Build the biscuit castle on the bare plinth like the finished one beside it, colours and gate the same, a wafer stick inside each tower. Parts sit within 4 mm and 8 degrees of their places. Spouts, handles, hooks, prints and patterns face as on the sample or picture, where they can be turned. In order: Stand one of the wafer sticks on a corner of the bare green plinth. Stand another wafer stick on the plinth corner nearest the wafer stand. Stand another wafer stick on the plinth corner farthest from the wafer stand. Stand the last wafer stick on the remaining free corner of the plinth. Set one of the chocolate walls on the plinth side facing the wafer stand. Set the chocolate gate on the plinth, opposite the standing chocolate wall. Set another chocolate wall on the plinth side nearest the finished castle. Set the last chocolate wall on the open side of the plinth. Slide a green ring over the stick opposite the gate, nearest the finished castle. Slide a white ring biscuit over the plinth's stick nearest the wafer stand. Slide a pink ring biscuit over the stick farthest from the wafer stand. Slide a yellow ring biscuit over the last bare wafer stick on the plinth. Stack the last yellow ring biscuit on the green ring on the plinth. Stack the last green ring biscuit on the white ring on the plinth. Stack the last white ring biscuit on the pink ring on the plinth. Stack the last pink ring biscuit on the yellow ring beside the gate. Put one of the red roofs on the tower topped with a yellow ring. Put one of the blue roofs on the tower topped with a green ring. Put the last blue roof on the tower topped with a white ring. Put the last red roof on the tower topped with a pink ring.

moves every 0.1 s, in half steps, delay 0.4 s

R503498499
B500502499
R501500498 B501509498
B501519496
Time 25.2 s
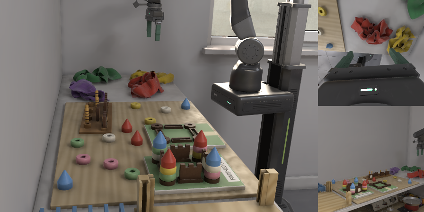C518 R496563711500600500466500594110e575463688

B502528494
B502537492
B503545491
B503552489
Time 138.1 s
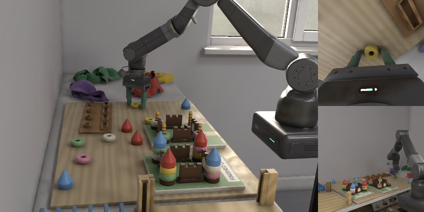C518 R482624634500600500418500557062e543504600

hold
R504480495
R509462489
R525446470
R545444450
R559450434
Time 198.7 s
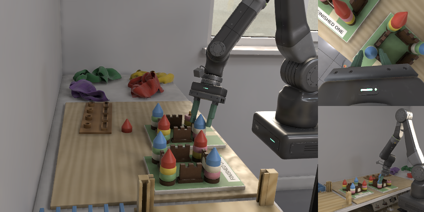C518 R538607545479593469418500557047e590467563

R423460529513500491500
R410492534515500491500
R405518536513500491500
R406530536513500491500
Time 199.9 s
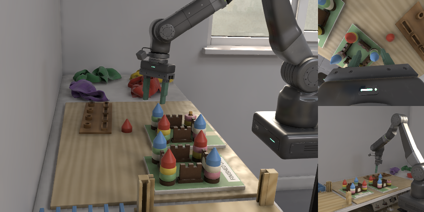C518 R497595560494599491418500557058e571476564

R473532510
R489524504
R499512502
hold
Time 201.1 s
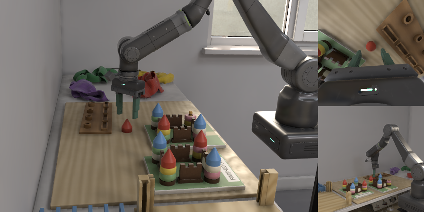C518 R477611568500600500418500557058e550494564

R502512501
hold
hold
R502498501500500500477
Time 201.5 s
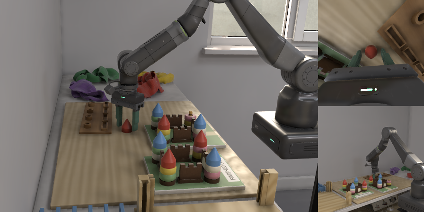C518 R477623568500600500418500557058e545499563

hold
hold
hold
hold
hold
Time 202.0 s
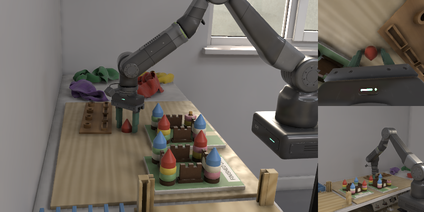C518 R477624568500600500418500557056e544500563

R503480499
R504456500
R511426501
R519408502
R533400504
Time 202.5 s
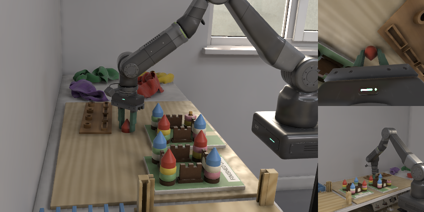C518 R477624568500600500418500557037e544500563

R552406506
R575422508
R592442511
R602466512
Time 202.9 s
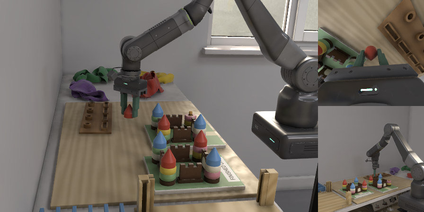C518 R480608569499600500418500557037e551492564

R609488512501500498500
R611502513
R611508513
R602514512
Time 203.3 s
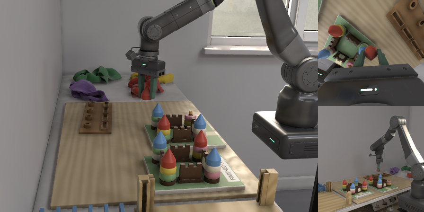C518 R496593571499600500418500557037e567478566

R588522509
R568530509
R551536508
R531534505
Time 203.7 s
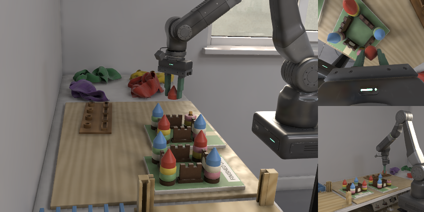C518 R519594573500600500418500557037e582469568

R513530501
R504518500
hold
hold
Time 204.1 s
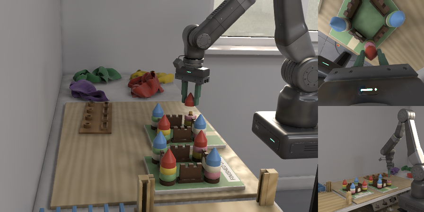C518 R533600575500600500418500557037e588467569

hold
R500508500
R498518499
R498524499
R500522500500500500511
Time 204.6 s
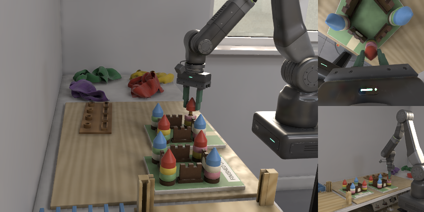C518 R534604575500600500418500557037e585468568

R502512501
hold
hold
R502500501
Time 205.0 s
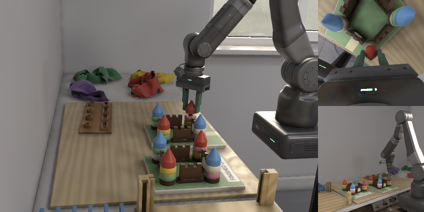C518 R533607575500600500418500557037e582470568

hold
hold
hold
R502482501
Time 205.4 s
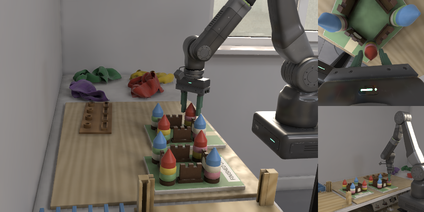C518 R533609575500600500418500557048e580470567

R502462501500500500540
R503436499500500500540
R504418500500500500540
R513408500500500500540
R524408500500500500540
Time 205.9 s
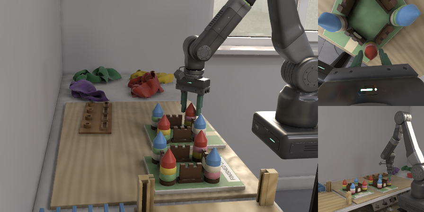C518 R533608575500600500418500557048e581470568

R533418500500500500540
R537436501500500500522
R530458501
R520474500
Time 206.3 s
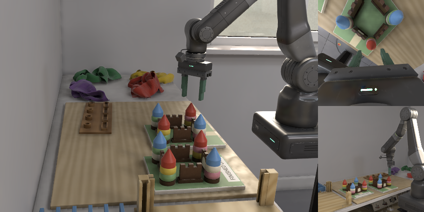C518 R534592575500600500418500557067e596464570

R509488500
hold
hold
hold
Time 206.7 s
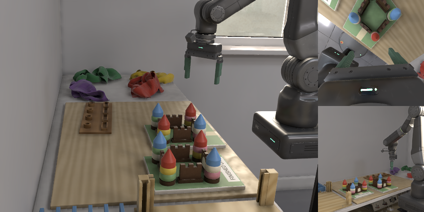C518 R541578575500600500418500557110e612460573

hold
hold
hold
hold
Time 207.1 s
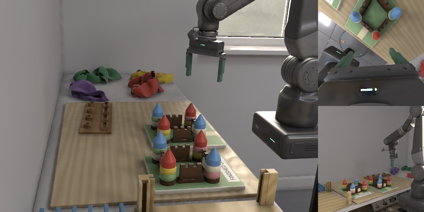C518 R542576575500600500418500557110e614460574

hold
hold
hold
hold
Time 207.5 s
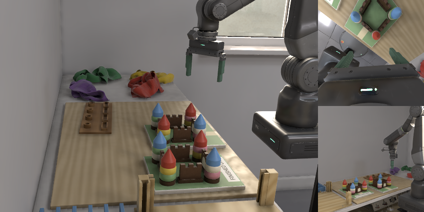C518 R542576575500600500418500557110e614460574

hold
hold
hold
hold
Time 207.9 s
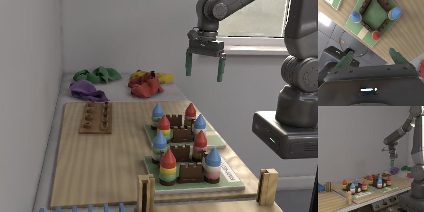C518 R542576575500600500418500557110e614460573

done
